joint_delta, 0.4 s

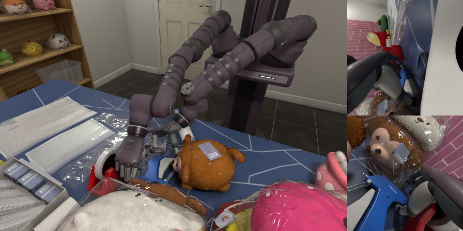R joints 10 94 48 22 -70 24 -9, 920 -178 23, 25 0 -97, 92 32 24, 32, tips 15 8 139, 15 75 140, 7 35 80, -9 32 70, -22 31 62. L joints -16 86 13 49 66 -13 -157, 798 -148 14, 69 24 -68, -32 95 0, 62, tips 15 12 139, 15 -95 140, 7 -35 80, -9 -32 71, -22 -32 63. Torso joints 527. Camera 1198 114 559, -72 -38 -58, -46 89 -1

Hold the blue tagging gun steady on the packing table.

R498494459507543486497494t500504500i500495500m500500500r500500500l500500499 L500500500499501500499499t500500500i500500500m500500500r500500500l500500500
